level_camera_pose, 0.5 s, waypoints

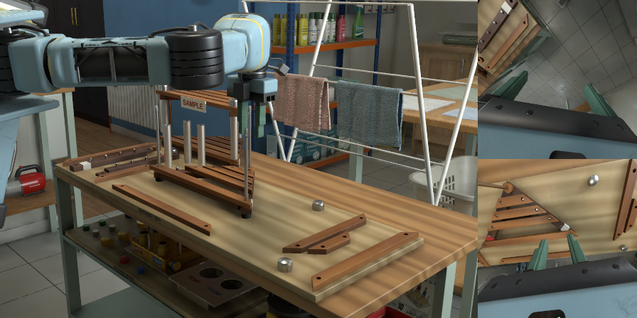R 27 311 1249, -1 100 0, 73 1 -68, 38. L -622 237 1707, 0 100 1, -98 0 20, 110. Base. Camera 510, 0 29 96, 100 0 0
R507578562499600500573501432038 L344559677500600501402500520110 B500500500

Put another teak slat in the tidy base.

R517578542499600500502500400038
